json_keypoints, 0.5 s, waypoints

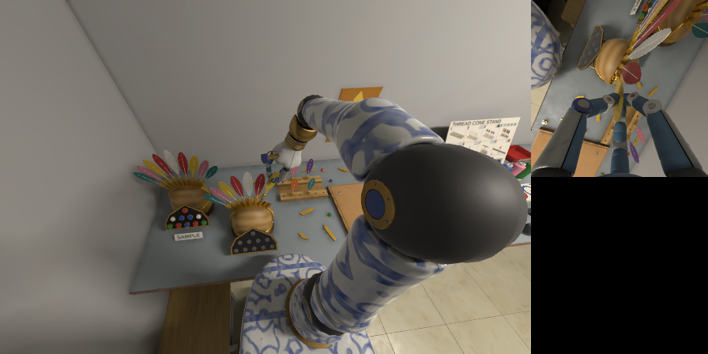R 411 71 1163, 3 34 -94, 100 -2 3, 0, tips 0 -7 145, 4 4 146, -5 4 145. Base. Camera 18 143 1609, 67 -7 -74, -11 -99 0
{"arm": {"points": [406.7, 30.8, 1276.2, 400.6, 71.7, 1163.1, 420.6, 71.3, 1163.6], "thumb": [0.0, -7.0, 145.2], "index": [4.4, 3.6, 145.6], "middle": [-4.5, 4.2, 145.2]}, "base": [0.0, 0.0, 0.000]}

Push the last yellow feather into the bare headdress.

{"arm": {"points": [406.8, 36.1, 1263.5, 370.3, 77.6, 1149.6, 451.1, 75.9, 1151.7], "thumb": [0.0, 31.5, 109.7], "index": [-35.8, -21.3, 87.8], "middle": [37.1, -21.0, 87.4]}, "base": [0.0, 0.1, 0.000]}
